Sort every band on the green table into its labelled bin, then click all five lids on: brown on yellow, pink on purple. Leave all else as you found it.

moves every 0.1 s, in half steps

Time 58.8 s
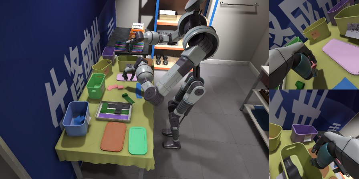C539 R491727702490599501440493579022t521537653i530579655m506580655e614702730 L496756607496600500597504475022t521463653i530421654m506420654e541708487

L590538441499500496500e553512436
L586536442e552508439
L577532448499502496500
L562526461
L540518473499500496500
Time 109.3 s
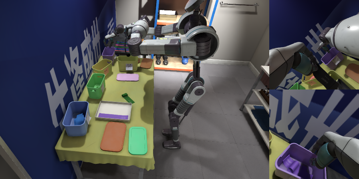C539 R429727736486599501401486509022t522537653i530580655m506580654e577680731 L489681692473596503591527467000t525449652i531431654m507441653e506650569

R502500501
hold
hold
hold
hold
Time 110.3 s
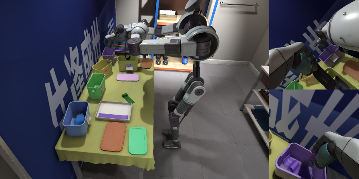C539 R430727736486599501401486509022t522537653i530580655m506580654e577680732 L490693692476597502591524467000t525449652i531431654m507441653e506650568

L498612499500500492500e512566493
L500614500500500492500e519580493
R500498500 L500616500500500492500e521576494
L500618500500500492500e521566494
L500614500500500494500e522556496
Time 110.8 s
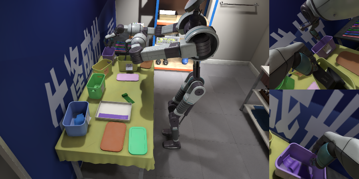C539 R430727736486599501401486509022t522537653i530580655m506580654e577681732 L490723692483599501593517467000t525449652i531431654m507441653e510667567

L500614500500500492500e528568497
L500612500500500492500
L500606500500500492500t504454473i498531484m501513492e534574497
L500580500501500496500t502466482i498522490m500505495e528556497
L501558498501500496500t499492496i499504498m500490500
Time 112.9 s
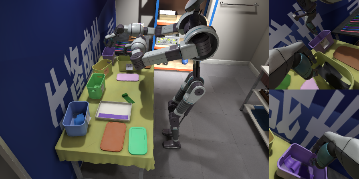C539 R430727733486599501401486509022t522537653i530580655m506580654e577681732 L490730686489599501594511467023t521464653i530421654m506421654e514678562

R513504416499498498500 L489470397e475494405
R513502395499496498500 L487488388500496500500e480500396
R515504384499496498500 L487500383e487504390
R516506382499496498500 L489502383e491502389
R516504382499496498500 L487500383498496501500e497500389
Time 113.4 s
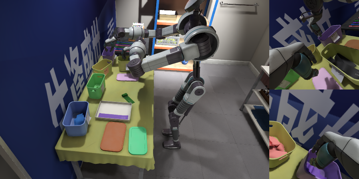C539 R434728705487599501401487506022t522537653i530580655m506580654e579686730 L487727658489599502594511469023t521464653i530421654m506421654e509678535

R516506382499496498500 L489504383e502498390
R515506384499496498500 L488502385499496498500e507496388
R516510382499496496500 L489502383499496498500e511492387
R517514384499496496500 L487502383e518490388
R514514382499496498500 L488502385500496500500e522488389
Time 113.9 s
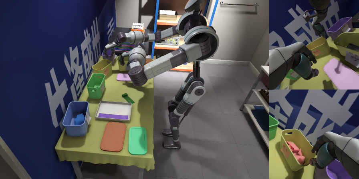C539 R438731675489599500401489503022t522537653i530580655m506580654e575693723 L484727628488599502595512472023t521464653i530421654m506421654e511677506

R515516384499496498500 L488502387e528486389
R517518384499494496500 L490502387500496500500e533484390
R517518384 L490500385500496500500e537480391
R517520384501496498500 L490500385499496498500e544478393
R515522386501496498500 L488500385499496498500e548476394
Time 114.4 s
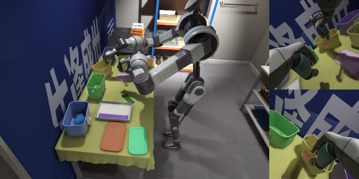C539 R443736646491600500400491500022t522537653i530580655m506580654e569701711 L482727599488599502596512475023t521464653i530421654m506421654e520672478

R515520384499496498500 L488498385e553472397
R517524384499496498500 L490502385500496500500e558470400
R517524384501496498500 L488502385e563468402
R515518386499496498500 L488498387500496500500e568464407
R517524386499496498500 L490500387e572464412
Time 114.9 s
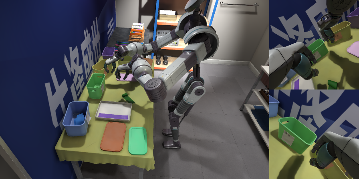C539 R447741616493600499400493496022t522537653i530580655m506580654e562709696 L479727569488599502597512478023t521464653i530421654m506421654e536665452

R515522386499496498500 L490500387500496500500e575460416
R517526386501496498500 L490502385500496500500e576460422
R515520384501496498500 L488500385e578458427
R517522384499496498500 L488500385500496500500e579458431
R517522384499496498500 L488500385e579460440
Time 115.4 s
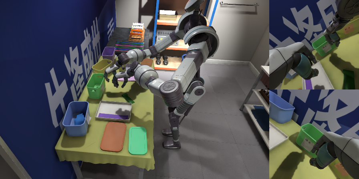C539 R451747586495600499400495493022t522537653i530580655m506580654e555714677 L476727540488599501597512481023t521464653i530421654m506421654e556654433

R517522386 L488500385500496500500e577458446
R517520386500496500500 L488500385502496501500
R517522386499496498500e482508418 L490500387
R517524384499496498500e482506416 L490500385500496500500
R515520384500496500500e483502413 L488498385500496500500
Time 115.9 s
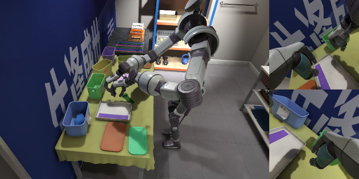C539 R455753557497600499401497490022t522537653i530580655m506580654e550717655 L473727510487599502598513484023t521464653i530421654m506421654e575644421

R517524386499496498500e489504412 L488502387500496500500
R515522386500496500500e490500409 L488500385
R517522384499496498500e485492413 L490500385500496500500
R518522383499496498500e466468426 L490500385
R517518386500496500500e446444438 L490500387501496502500
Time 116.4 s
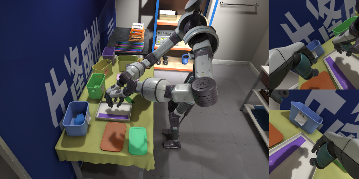C539 R460759527499600500401499486022t522537653i530580655m506580654e546715633 L471727481487599501598513487023t521464653i530421654m506421654e590636415

R514520389500496500500e440430437 L488498387501496502500
R514522391499496498500e442426431 L488500387
R514520399499496498500e450428429 L488500385500496500500
R510512421e466440441 L489500389501496502500
R507510448e478458458 L490500399
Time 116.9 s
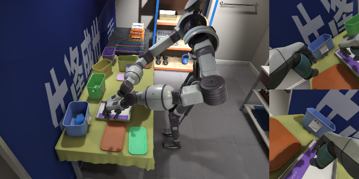C539 R463764503499600500401499484022t522537653i530580655m506580654e533698616 L468727452486599502598514490023t521464653i530421654m506421654e599631413

R504504476e489478480 L492498423500498500500
R502500493 L495498450500498500500
L498498476
hold
hold
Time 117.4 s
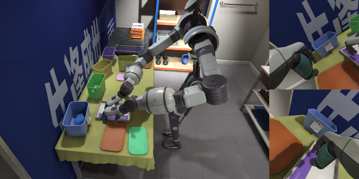C539 R463764501499600500401499484022t522537653i530580655m506580654e531695613 L467727443486599502599514490023t521464653i530421654m506421654e601630413

hold
hold
R500504500
R499518502
R499534504
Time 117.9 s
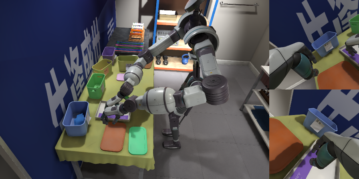C539 R463766501499600500401499484022t522537653i530580655m506580654e532695613 L467727443486599502599514490023t521464653i530421654m506421654e601630413

R500546506499500498500 L499500498
R499546504
R499534504
R498518501t500502500i500498500m500499500
R500510500t500505500i500495500m500495500
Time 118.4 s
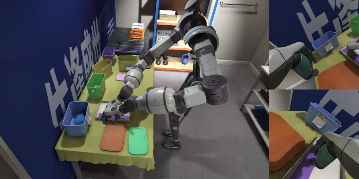C539 R463774502500600499401500484022t521536653i530579655m506579654e534699611 L467727443486599502599514490023t521464653i530421654m506421654e601630413

hold
Rt500506500i500494500m500495500
Rt500501499i500496499m500495500
Rt500501499i500498499m500495500
Rm500495500
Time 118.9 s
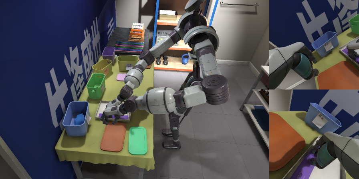C539 R463774502500600499401500484016t521537653i530576655m506571655e535699611 L467727443486599502599514490023t521464653i530421654m506421654e601630413

Rm500495500
Rm500494500
Rt502520495i499489497m501494497
Rt505538485i499477491m501488493
Rt507549474i499468484m501483490
Rt507541477i499473486
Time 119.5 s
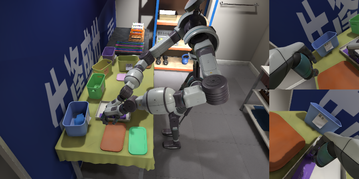C539 R463774502500600499401500484000t521549651i529569653m506564652e535699611 L467727443486599502599514490023t521464653i530421654m506421654e601630413

Rm501487494
Rt506540477i499472486
R500502500t506541477i498471485m503488494
R500478500i498470485m503487494
R500446500e481478515
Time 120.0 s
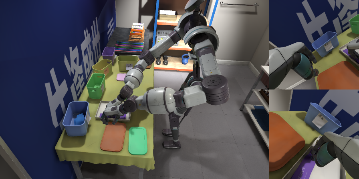C539 R463773502500600500401500484000t523551650i530569653m508563652e534699612 L467727443486599502599514490023t521464653i530421654m506421654e601630413

R499406498t506541477e470464520
R498380501t506543476i499469484m501486493e452434523
R502368499e448424522
R502364499e453422519 L501500502
R510368499i499468484m500485492e453414517 L503506510499498498500
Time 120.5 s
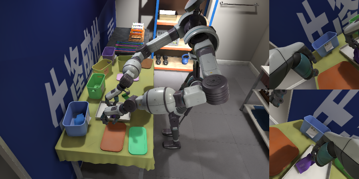C539 R463744502499600499401499484000t522550651i530568654m507562653e524684618 L467727443486599502599514490023t521464653i530421654m506421654e601630413

R514366498m500485492e456412514 L506510523499496498500
R524366496502500499500t506544475e461414510 L511516549499494498500
R538372496502498501500m500485491e465408509 L516524576499490498500
R549374506t506545474i498468483e469414517 L522532600499488496500
R553380521501498502500t506546474m501485491e480444526 L524536612499486496500
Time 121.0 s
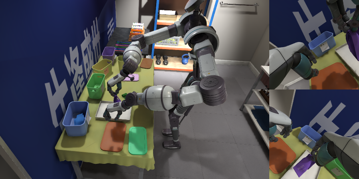C539 R470711502497600500402497483000t522550651i530567654m505559652e514662622 L470731457488599501599512497023t521464653i530421654m506421654e598632413

R541404553501498502500e487476551 L526540619499484496500
R524424583503498503500i498467483 L524538622501484496500
R501446612503498503500t506546474m501486492 L524536620501484496500
R488466625503498503500e499488618 L526538619500484494500
R475484633i498467482e505492629 L526538619498484494500
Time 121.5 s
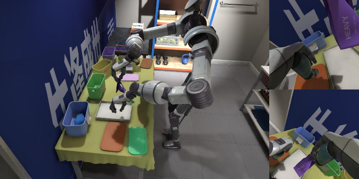C539 R475694523493600501402493481000t523550652i530567654m506559653e512657643 L477741487491600500599509512023t521464653i530421654m506421654e584642417

R472490634501498502500t506547473i498466482m501485491e514492629 L526538619499484496500
R470494634501498502500e522494629 L526540619501484496500
R471494632503498503500e529494625 L526540619501484496500e414564552
R471492632e534492621 L526538619501486496500e413566561
R471494632501498502500t506548472i498466481e542492619 L525538617499486496500e415572568
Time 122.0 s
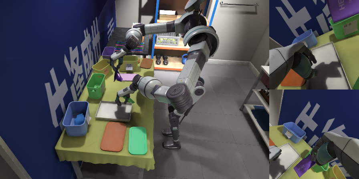C539 R467691557490600501403491479000t523550652i530567655m506558653e518656675 L483751518495600499597505526023t521464653i530421654m506421654e564658429

R471494632501498502500e548490618 L525540617500484494500e419578577
R471494632501498504500e553490612 L526538619500484494500e423578585
R471492630e558488609 L525538617501484496500e429576589
R472496629501498504500e563488603 L526538611499486496500e438574593
R472494629e566486598 L521530596499488496500e450564584
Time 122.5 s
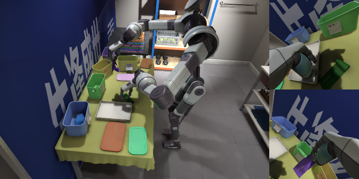C539 R460690590487599502403488477000t523550652i530567655m506558653e532653704 L490761548499600500592501539023t521464653i530421654m506421654e545677450

R471494632501498504500e570486593 L516524576499490498500e464548568
R471494632e573486586 L510516547
R472492629501500504500e573484580 L504508524500498500500
R473494629501500504500e573484574 L502504506
R472496629501498504500e572486568 L502502501
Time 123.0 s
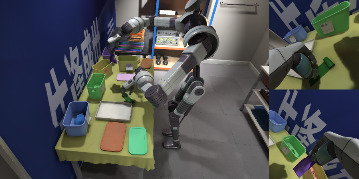C539 R453688624484599502404485476000t523550652i530567655m506558653e550649725 L493765559500600499590500543023t521464653i530421654m506421654e540685461

R471494630501498504500e570484560
R471494630501498504500e568484552
R471492630499498504500e564484547
R471494632499498504500e561484542
R473496631501500504500e555486537
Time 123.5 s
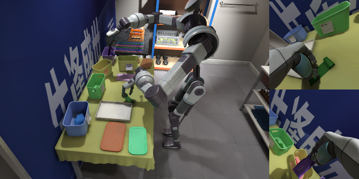C539 R445687657481598502405482474000t523550652i530567655m506558653e567645739 L493765559500600499590500543023t521464653i530421654m506421654e540685461

R471490630502500506500e551484530
R472492629502498506500e544486525
R472496629e539490521
R473496631501498504500e531492516
R471490632e526490514
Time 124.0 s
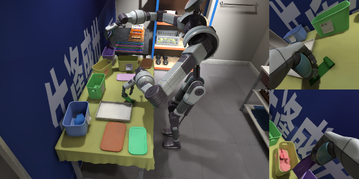C539 R437685691477597502406479472000t523550652i530567655m506558653e578642745 L493764559500600499590500543023t521464653i530421654m506421654e540685461

R475490631499500504500e522492511
R477494630499500504500e517498508
R478488628502498506500e509500504
R481488621e502498501
R485490599501500504500e498498501
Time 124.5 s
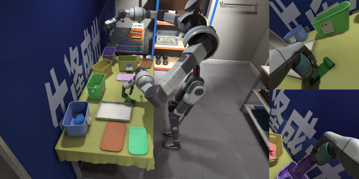C539 R431682724474596502407476471000t523550652i530567655m506558653e581641746 L493764559500600500590500543023t521464653i530421654m506421654e540684461

R489490573501500504500
R494494539
R498498515
R500502500
hold
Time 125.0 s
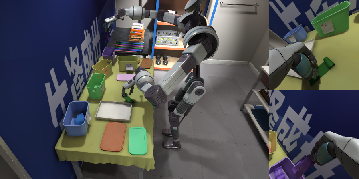C539 R430681734472596502408474471000t523550652i530567655m506558653e581641746 L493764559500600499590500543023t521464653i530421654m506421654e540685461

hold
hold
hold
hold
hold
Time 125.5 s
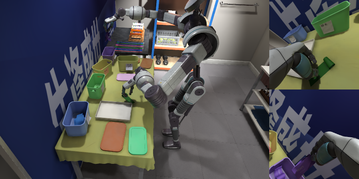C539 R430681734472596502408474471000t523550652i530567655m506558653e581641746 L493764559500600499590500543023t521464653i530421654m506421654e540685461

R500524500499500498500 L501520502
R500552500499500496500 L501538502
R500586500500500494500 L501552504
R498600501500500494500 L497546503500500500500e503516512
R500612500500500492500 L499536502e500510508
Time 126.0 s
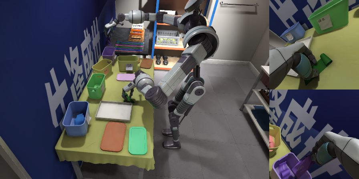C539 R430699734477597502407478471000t523550652i530567655m506558653e579646745 L493774560500600499590500543023t521464653i530421654m506421654e541689463

R500616500498500492500 L500520500t500498500i500501500m500502500e501504504
R502618499500500492500 L502510499t500495500i500504500m500505500
R500614500500500492500e478536481 L500504500
R502616499500500492500e475538478 Lt500495500i500505500m500505500
R500618500500500492500e474542474 Lt500494500i500505500m500505500
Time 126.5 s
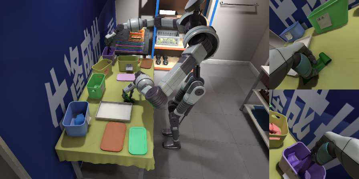C539 R431729734484599501405485471000t523550652i530567655m506558653e574655740 L493776560500600500590500543015t521461654i530425655m506426654e541689463

R498610501500500494500e474544472 Lt500494500i500505500m500505500
R499606498500500492500t506547473i498466482e473544470 Lt501493499i500505500m500505500
R500582500t504535483i498476488m501494495e479536477 Lt501498499i500505500m500505500
R499556498499500496500t500509496i499496497m500509500 Li500506500m500505500
R500528500t499489501i499510500m500518501 Li500506500m500505500
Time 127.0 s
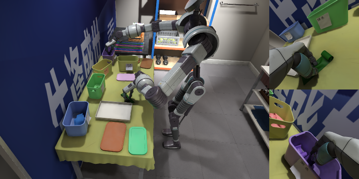C539 R431750734489599500405490471000t523551652i531569654m506562652e568665734 L493776560500600500590500543007t521460654i530432655m506434655e541689463

Rt498485501i498512500m499521502 Li500507500m500506500
Rt499483501i499512500m499520502 Li500507499m500505500
Rt499492501i500506500m500507501 Lt502479494i499514495m500506497
Rt500499500i500501500m500501500 Lt505461484i498525488m501512493
Rm500497500 Lt508449473i498532481m502518489
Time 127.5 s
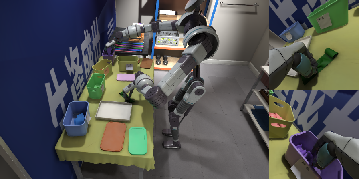C539 R431750734489599500405490471024t521536653i530580654m506581655e568666733 L493776560500600499590500543000t522454653i530437655m506441653e541689463

L502504499
Lt507451472i497535480
Lm502514492
R498494501 L500492500t507451473
R498476501 L500470500i497536480
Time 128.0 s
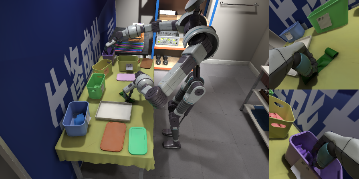C539 R431750734489599500405490471022t522537653i530580654m506579654e568666733 L493775560500600500590500543000t522452652i530436655m506442653e541689463

R498454501 L500438500
R501432502 L500408500t507451472m502515491e488464485
R502426499 L502392499i497537479e481456484
R502426499 L502386499t507450472e482454486
R500436500 L500386500e480456489
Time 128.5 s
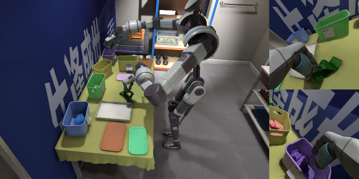C539 R431733734489599500405490471022t522537653i530580654m506579654e570659737 L493750560500600500590500543000t522453653i530437655m506442653e538681459

R498450499500500500500 L494384502e480454493
R500472500 L486386504e475456498
R500488500 L473386509498502501500e471454506
L458394513499504502500e466454513
R498500501 L441402520498508507500e465454516
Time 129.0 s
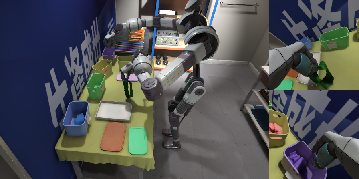C539 R431727734489599501405490471022t522537653i530580654m506579654e571655739 L486722562498600499591502541000t522452653i530437655m506442653e532669459

L430414523498512509500e466456519
L420420527498512509500e466460521
L414428527499512511500e469462525
L412430528499512511500e471464524
L412432528499512511500e473464524
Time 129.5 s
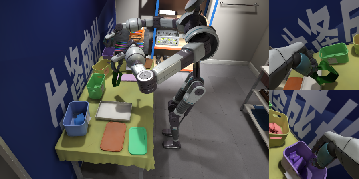C539 R431727734489599501405490471022t522537653i530580654m506579654e571655739 L465702568490599498595510531000t522452653i530437655m506442653e523659465

L413432530499514513500e473466524
L410434528501514512500e475468523
L408440529501512512500e476472525
L402446530501512512500e477474529
L399454531501514512500e478478533
